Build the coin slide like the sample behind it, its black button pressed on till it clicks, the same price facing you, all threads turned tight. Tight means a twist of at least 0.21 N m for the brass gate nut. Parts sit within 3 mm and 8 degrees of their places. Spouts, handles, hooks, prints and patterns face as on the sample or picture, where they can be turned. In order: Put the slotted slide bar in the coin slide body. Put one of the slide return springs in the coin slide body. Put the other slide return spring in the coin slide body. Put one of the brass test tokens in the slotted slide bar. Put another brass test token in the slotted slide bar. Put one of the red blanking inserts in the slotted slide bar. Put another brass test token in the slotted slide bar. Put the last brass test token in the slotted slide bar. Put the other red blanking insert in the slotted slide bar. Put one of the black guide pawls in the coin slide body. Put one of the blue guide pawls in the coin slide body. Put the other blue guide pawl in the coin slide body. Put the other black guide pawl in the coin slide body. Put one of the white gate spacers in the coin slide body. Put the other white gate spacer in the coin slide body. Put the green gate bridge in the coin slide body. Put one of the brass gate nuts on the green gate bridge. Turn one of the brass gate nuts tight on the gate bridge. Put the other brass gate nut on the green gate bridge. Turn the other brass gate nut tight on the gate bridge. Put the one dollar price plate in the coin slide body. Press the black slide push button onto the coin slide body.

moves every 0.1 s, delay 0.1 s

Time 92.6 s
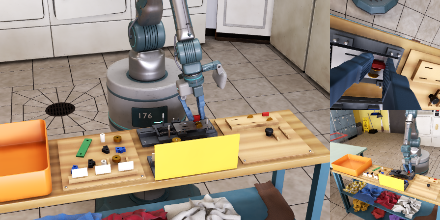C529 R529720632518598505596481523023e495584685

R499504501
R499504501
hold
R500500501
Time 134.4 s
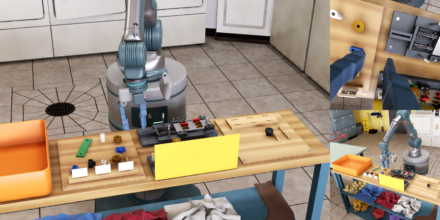C529 R475711600508600502598492515038e478589674

R471519494
R485517497
R495512499
R500506501
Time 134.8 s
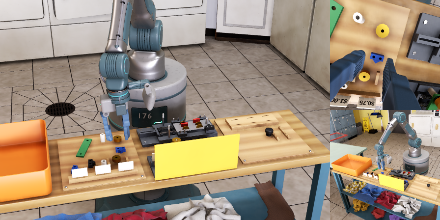C529 R464719596508600502599492515038e471593667

R501502501
hold
hold
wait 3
R502498501
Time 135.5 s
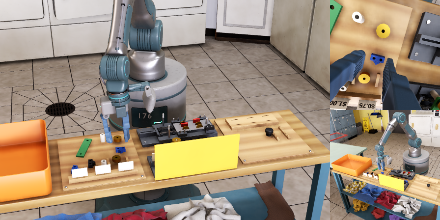C529 R464720596507600502599492515038e471594666

hold
hold
hold
R501508501
